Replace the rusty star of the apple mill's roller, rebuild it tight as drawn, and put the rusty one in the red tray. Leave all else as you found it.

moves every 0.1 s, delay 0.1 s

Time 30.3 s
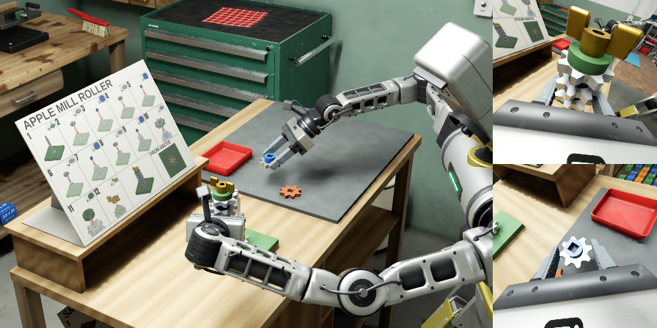C529 R511734668425564483478500598059e622692694 L486709560514531594599499485057e548708496

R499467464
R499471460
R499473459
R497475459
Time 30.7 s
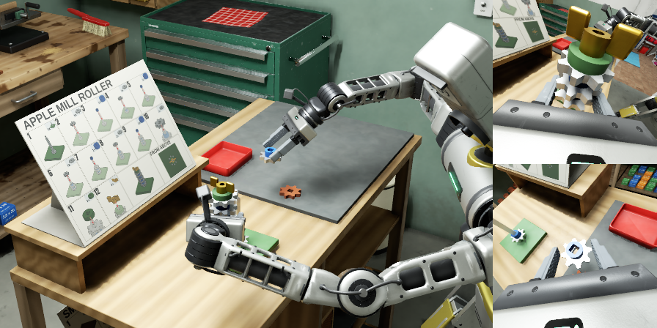C529 R511720652426565483477500597060e617689694 L486709560514531594599499485057e548708496

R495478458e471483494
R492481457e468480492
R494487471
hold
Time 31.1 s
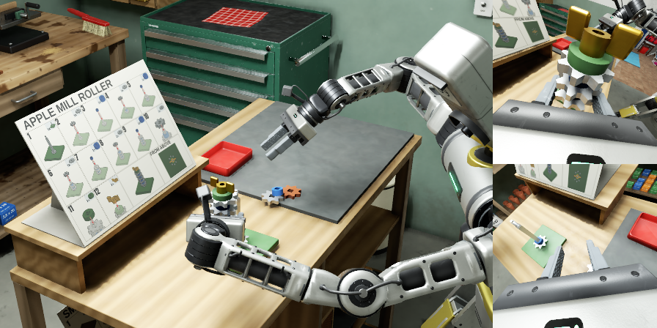C529 R508711634425564483477499597044e605682692 L486709560514531594599499485057e548708496

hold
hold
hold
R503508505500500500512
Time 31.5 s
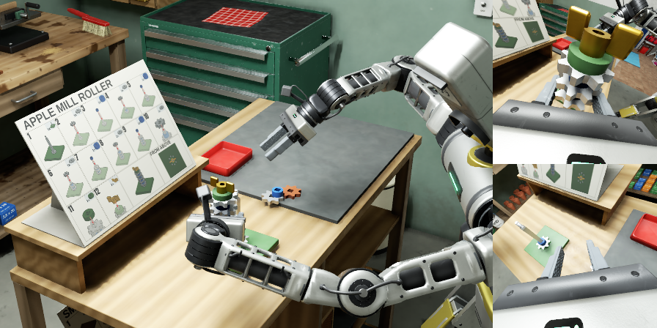C529 R508711634425564483477500597044e603681691 L486709560514531594599500485057e548708496

R506518512
R509529519500501500500
R511536523
R512539524500501500500
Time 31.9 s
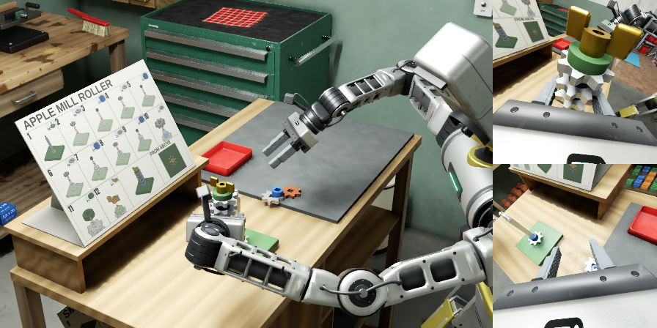C529 R511720639425565483478500598056e607685693 L486709560514531594599500485057e548708496

R511537523
R509529518
R506520513500501500500
R503510507
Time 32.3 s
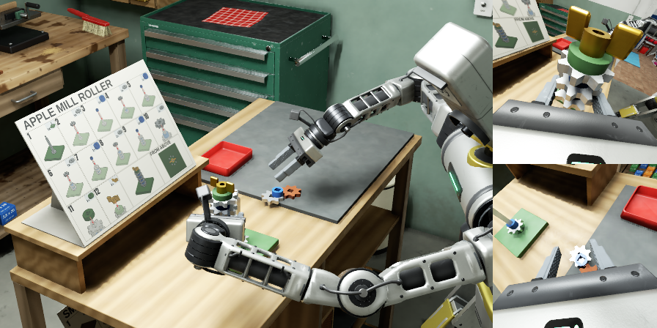C529 R514733648425564484479500598056e617690694 L486709560514531594599500485057e548708496

R501503502
hold
hold
R501508499500498500497
R502517499500497500500
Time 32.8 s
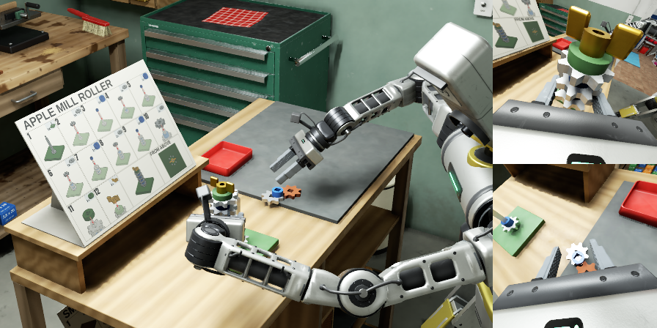C529 R515736649425565484479500598056e618691694 L486709560514531594599500485057e548708496

R502521500500497500500
R502520499500497500500
R501517499
R501514500
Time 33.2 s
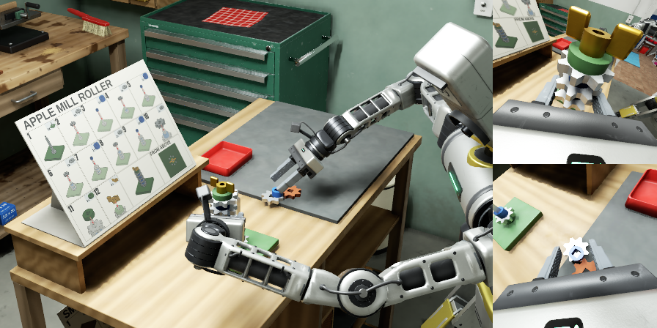C529 R516744649426565481475500597053e617692694 L486709560514531594599500485057e548708496

R501508500
hold
hold
R500499500500500501484
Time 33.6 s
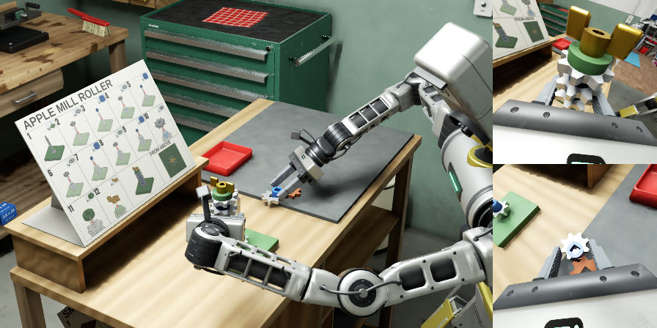C529 R516748649426565481475500597053e616692694 L486709560514531594599500485057e548708496

hold
hold
hold
R500500500500500500477
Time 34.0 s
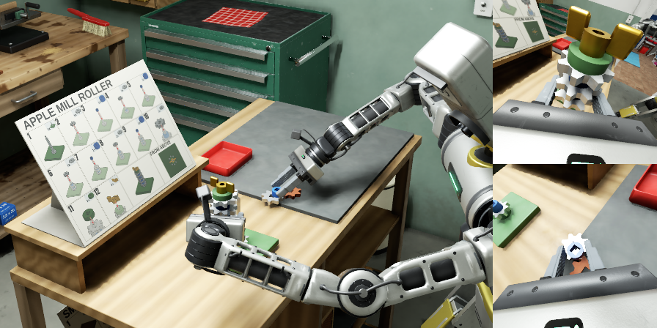C529 R516748649426564481475500597037e617692694 L486709560514531594599500485057e548708496

hold
hold
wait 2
R498497499500496499500
R495495497500491499500
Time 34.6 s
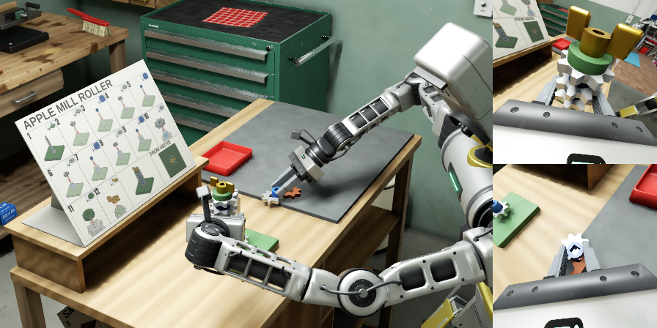C529 R516748649426564481475500597029e617692694 L486709560514531594599500485057e548708496

R493495496500486500500
R492498496500484501500
R494499498500489501500
hold
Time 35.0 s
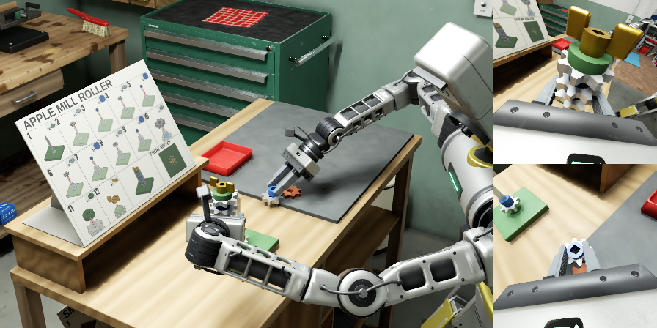C529 R513747647431565468458500591029e614691694 L486709560514531594599500485057e548708496

hold
hold
R501501500
R501502500499499500500
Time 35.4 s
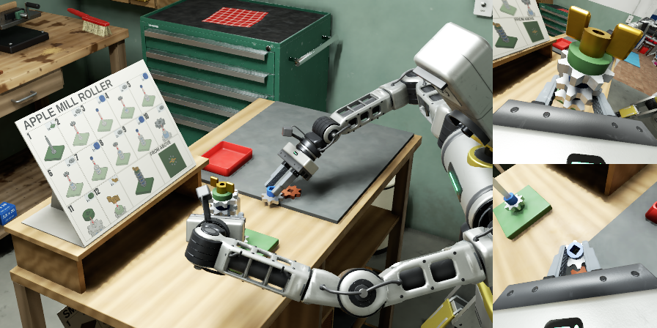C529 R512746647432564465454500589029e614691694 L486709560514531594599500485057e548708496

R501503500
R501503501
R501503500
R500502500501500500540
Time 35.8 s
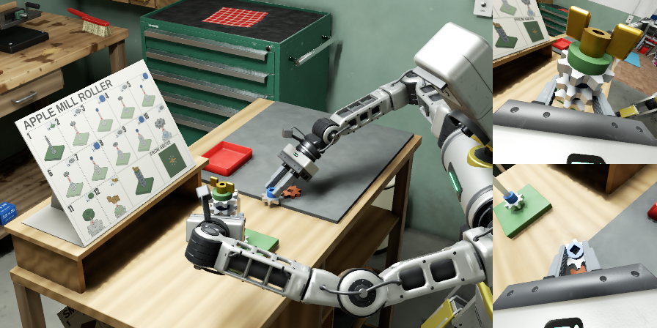C529 R513748647432564464453500588029e614692694 L486709560514531594599500485057e548708496

R500501500501500500540
R500500500500500500532
hold
hold
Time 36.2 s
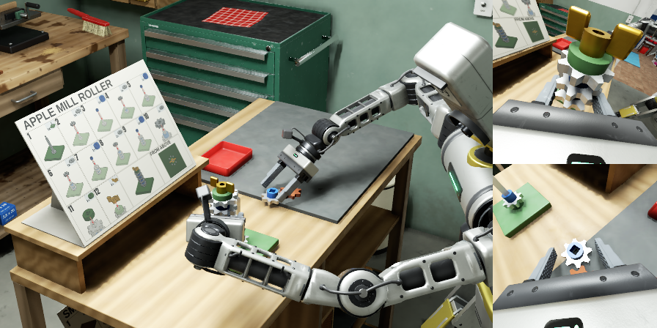C529 R512748647432564464453500588073e613692694 L486709560514531594599500485057e548708496

hold
R501500500
R501504500500501500500
R500507500500501500491
R500507499500501500500
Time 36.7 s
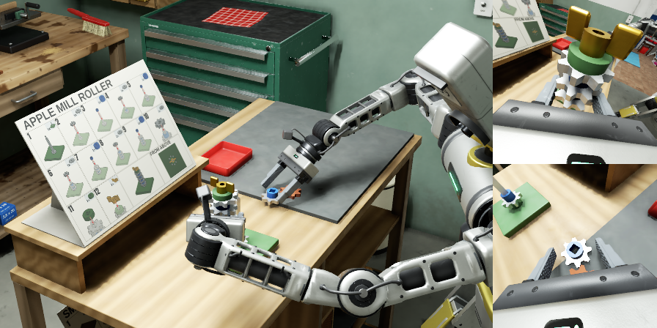C529 R513749647432564465454500589075e613692694 L486709560514531594599500485057e548708496

R500504500
R501502500
hold
hold
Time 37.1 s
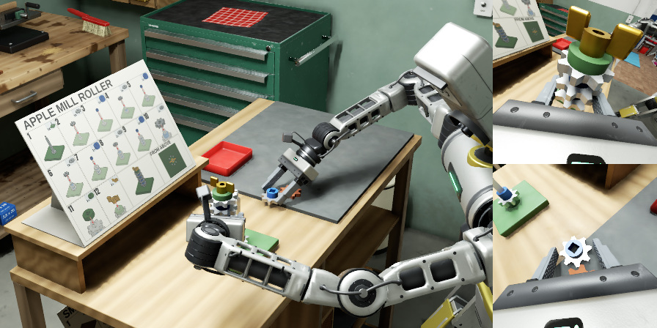C529 R512751647432564465455500589067e613692694 L486709560514531594599500485057e548708496

R500500500500500500477
hold
hold
hold
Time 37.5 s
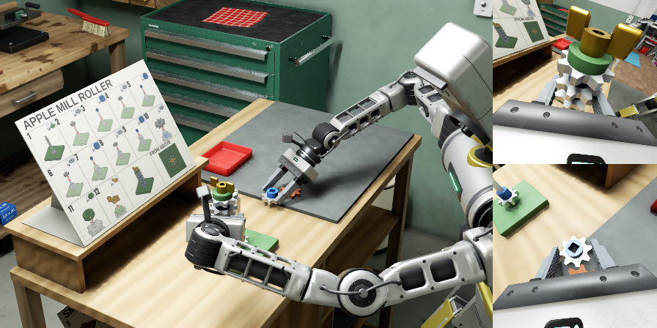C529 R512751647432564465455500589059e613692694 L486709560514531594599500485057e548708496

R501498500
R501493500
R500484499
R499472498500501500500
R499463497500503500500
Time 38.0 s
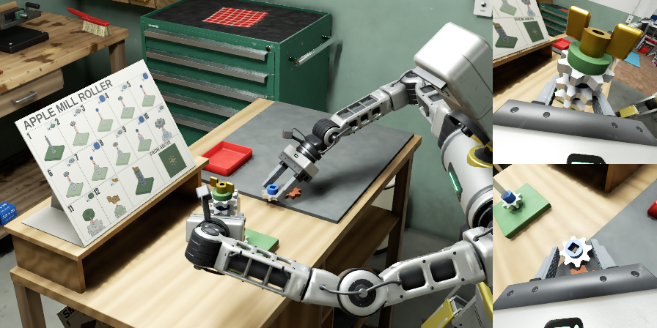C529 R513747647432564466455500589059e613692694 L486709560514531594599499485057e548708496

R498457491500504500500
R496455484500504501500e494489499 Le500499499
R494457477500504501500
R493460472500504500500
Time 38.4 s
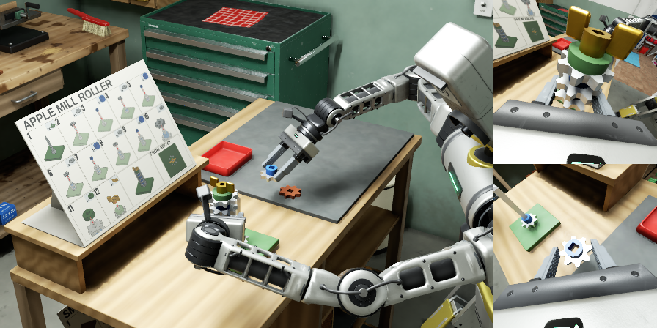C529 R512731643430564469459500591059e614689694 L486709560514531594599499485057e548708496

R491466468500504500500
R488468465500504500500
R487472462499503500500
R485476460499503501500
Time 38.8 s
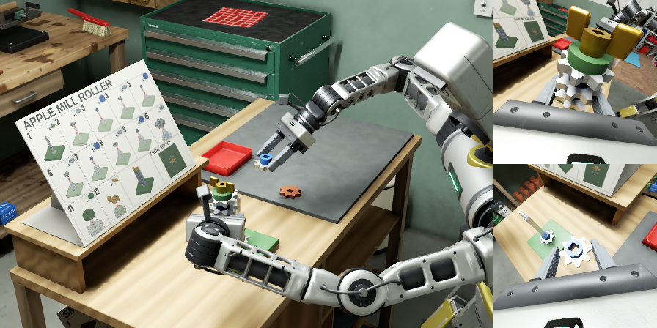C529 R508716630428565474465500594059e602682691 L486709560514531594599500486057e548708496

R482481460500504501500e460477477
R480485459500504500500e459476472
R479489458500504500500
R479493458500504501500
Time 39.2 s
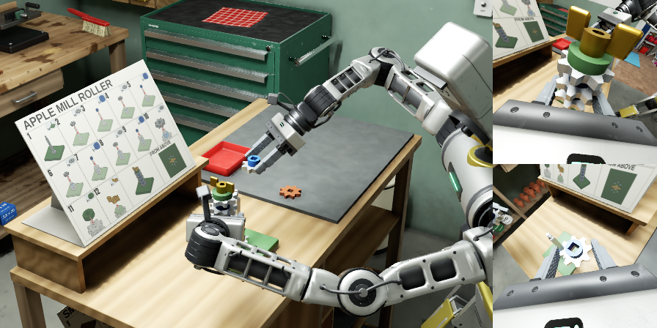C529 R499707610427565478471500596059e585672681 L486709560514531594599500486057e548708496

R480497462500503501500
R483502468500503500500
R488507478
R494510487e490500488
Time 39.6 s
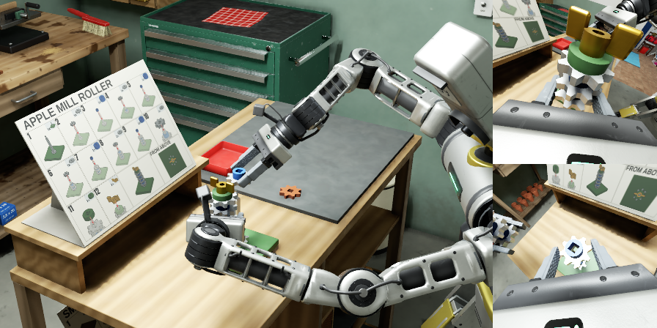C529 R491707594426565482476500597059e571668667 L486709560514531594599499486057e548708496

R498507495
hold
hold
hold
R501501500
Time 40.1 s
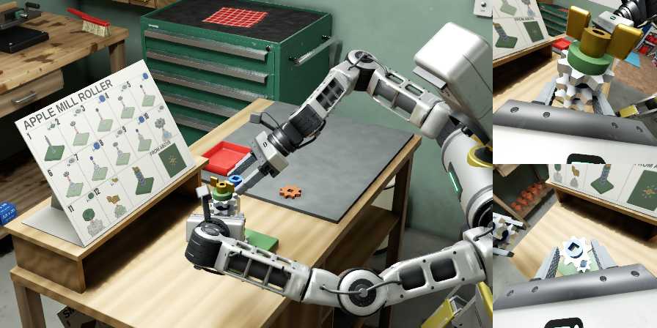C529 R489709592426564482476500597059e568668664 L486709560514531594599499485057e548708496

R501504500
R501509501
R501513501
R501515500
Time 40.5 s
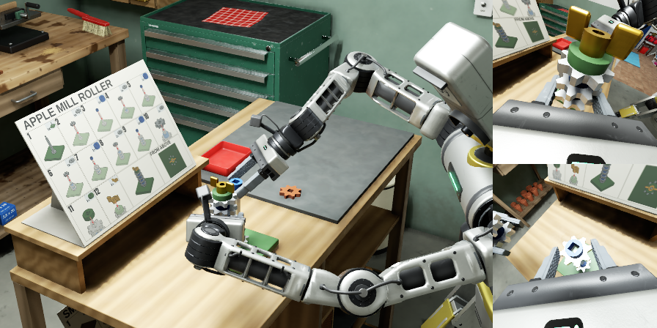C529 R489712593426564482476500597059e568669664 L486709560514531594599500485057e548708496

R501515499
R501515500
R501516500
R500519500
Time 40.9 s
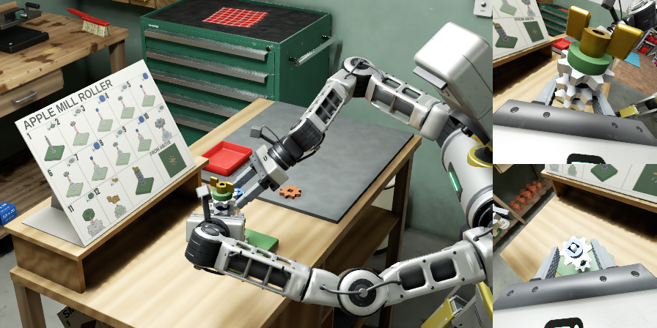C529 R489719592426564482476500597059e566673664 L486709560514531594599500485057e548708496

R501523500e497508499
R501528500
R501531500
R500528500
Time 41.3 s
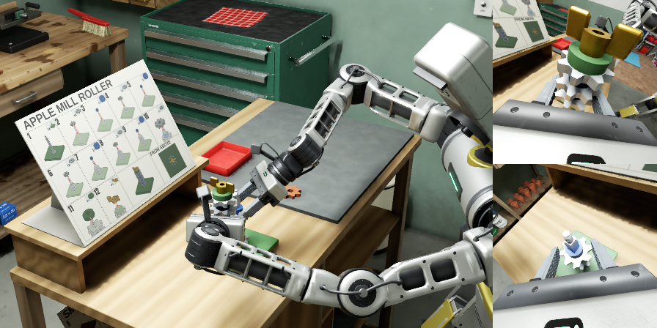C529 R490728592426564482476500597059e565677664 L486709560514531594599499485057e548708496

R500522500
R501516500
R501510500
R501505501
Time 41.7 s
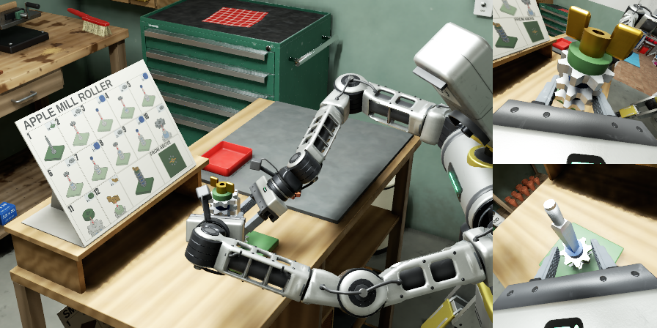C529 R489739592426564482476500597059e563684663 L486709560514531594599500485057e548708496

hold
hold
hold
R501500500500500500517
hold
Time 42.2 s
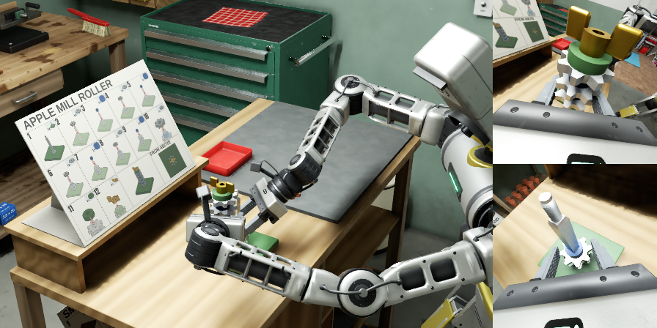C529 R489740592426564481476500597059e563685664 L486709560514531594599500486057e548708496

hold
R500500500
R503497501 L501499503
R510491502e505491505 L502499511
R518484504501498499500 L504499521
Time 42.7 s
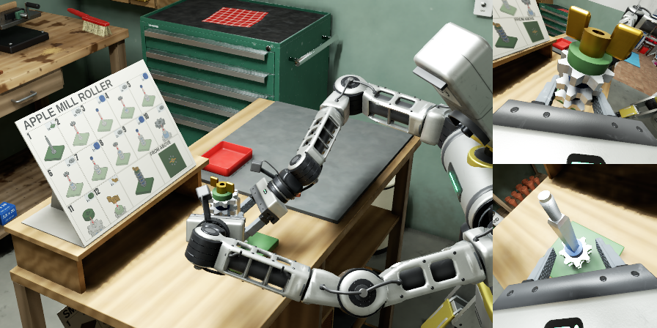C529 R490740593426564482476500597076e564684664 L486709561514531594599500486057e548708496

R524480506503492494500 L506498531
R526478508505488490494 L507498538
R524476510506486488500 L507499542
R520474513507485488500 L507499543
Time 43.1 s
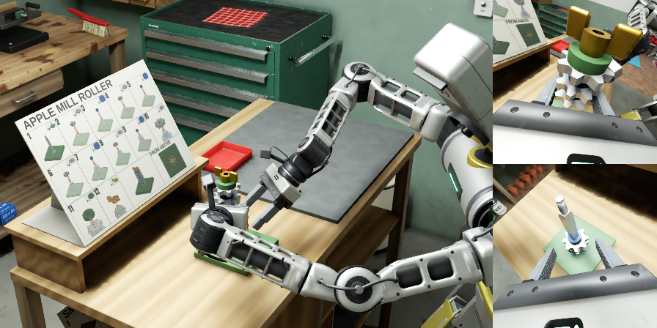C529 R499732595433570477466498594070e570676669 L488709573514531594599499485057e547710501

R516473516507485488500 L507499543
R513472518506485488500 L507500541
R511471519506485488500 L506501534
R510473518506486488500 L505503525
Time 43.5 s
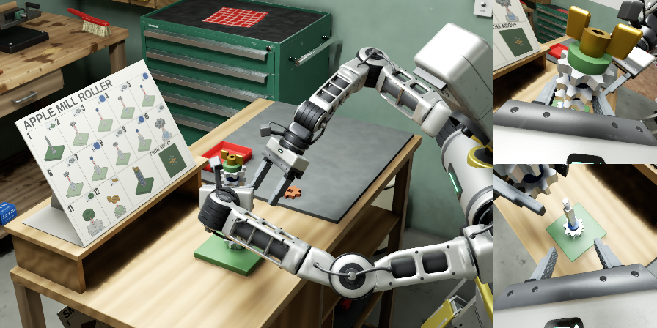C529 R506722601449582473449497586070e577669674 L490709590514531594599499485057e547710512

R508478514505488490500 L503507515
R506484510504491493500 L502508508
R503492505 L501504503
hold
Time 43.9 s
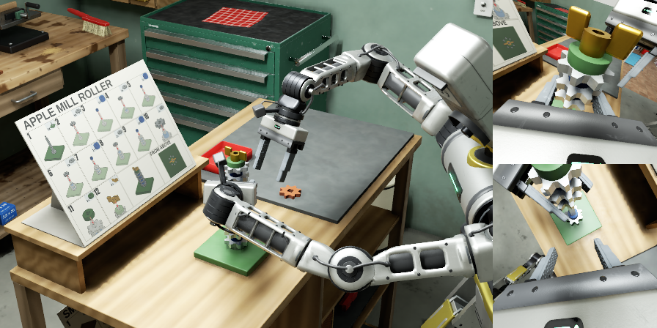C529 R510711608469591472432500573070e578667674 L492712600514531594599499486057e548711516

hold
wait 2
L500498499
L499498499
hold
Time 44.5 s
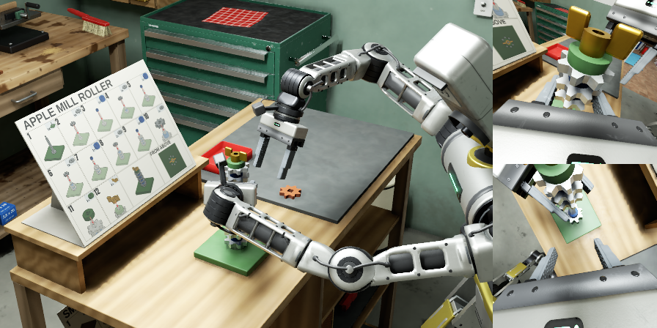C529 R510710609470591472432500573070e578667674 L492713600514531594599500485057e548711516

hold
hold
L501501499
L501503500
L501507500
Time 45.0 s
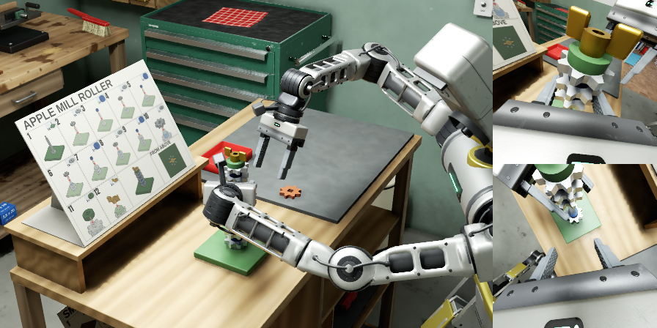C529 R510711609470591472432500573070e578667674 L492713600514531594599500485057e548711517

L501509500
L500510499
L500510499
L501511500
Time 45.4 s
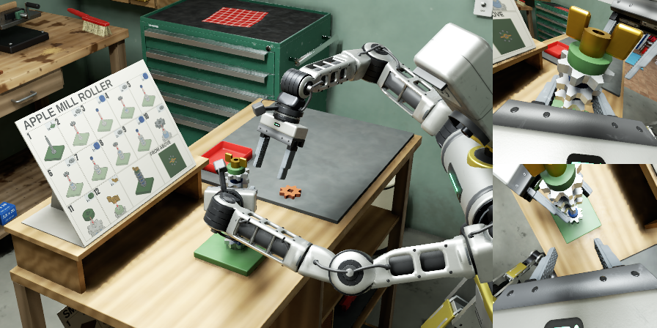C529 R510711609470591472432500573070e578667674 L492717600514531594599500486057e548713517

L501511500
L500515500
L501519500
L501520500
